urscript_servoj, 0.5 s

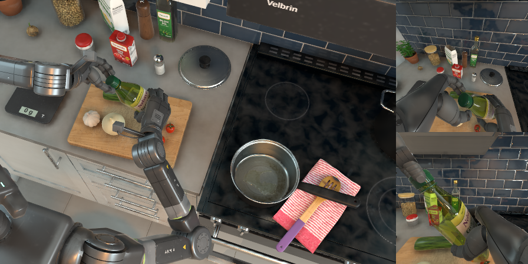R joints 31 31 -19 132 24 -73 65, 495 -128 155, 45 56 -70, 89 -25 38, 58, tips 16 10 124, 20 83 125, 4 85 125, -13 86 122, -28 86 109. L joints 117 17 -84 103 77 -88 130, 463 -56 289, 18 -52 -84, -85 -51 14, 44, tips 15 -17 125, 24 -76 125, 6 -76 126, -10 -40 66, -22 -40 59. Torso joints 306. Camera -83 -481 1290, 43 13 -90, 32 -95 1
servoj([0.5325, 0.5418, -0.3400, 2.2951, 0.4105, -1.2720, 1.1297]) # right
rq_move(100) # right
set_thumb([0.016, 0.010, 0.124]) # right
set_index([0.020, 0.083, 0.125]) # right
set_middle([0.004, 0.085, 0.125]) # right
set_ring([-0.013, 0.086, 0.122]) # right
set_little([-0.028, 0.086, 0.109]) # right
servoj([2.0493, 0.3030, -1.4628, 1.7914, 1.3388, -1.5409, 2.2764]) # left
rq_move(138) # left
set_thumb([0.015, -0.017, 0.125]) # left
set_index([0.024, -0.076, 0.125]) # left
set_middle([0.006, -0.076, 0.126]) # left
set_ring([-0.010, -0.040, 0.066]) # left
set_little([-0.022, -0.040, 0.059]) # left
set_torso([0.306])

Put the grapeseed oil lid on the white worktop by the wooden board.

servoj([0.5392, 0.5437, -0.3385, 2.2973, 0.4150, -1.2790, 1.1299]) # right
rq_move(139) # right
set_thumb([0.018, 0.048, 0.115]) # right
set_index([0.020, 0.064, 0.123]) # right
set_middle([0.004, 0.074, 0.124]) # right
set_ring([-0.013, 0.081, 0.121]) # right
set_little([-0.028, 0.084, 0.110]) # right
servoj([1.9176, 0.5811, -1.4769, 1.9991, 1.0723, -0.8996, 1.4297]) # left
set_index([0.024, -0.077, 0.125]) # left
set_little([-0.021, -0.039, 0.060]) # left
set_torso([0.305])
